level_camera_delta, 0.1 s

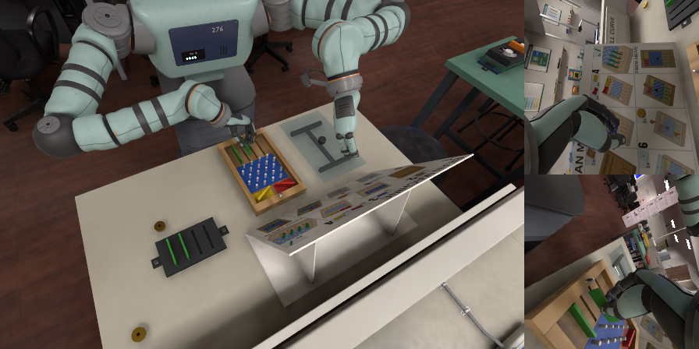R -26 596 508, 18 95 -25, 86 -3 51, 0, tips 13 35 105, 18 47 105, 4 46 106. L 206 429 363, 47 88 -6, 14 0 99, 14, tips 12 -26 105, 18 -52 105, 4 -52 105. Base. Camera 653, 4 83 56, 100 -4 0

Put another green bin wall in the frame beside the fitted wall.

R500501499t501513495i499493497m500495498 L500500500500500500499t500500500i500500500m500500500 B500500500
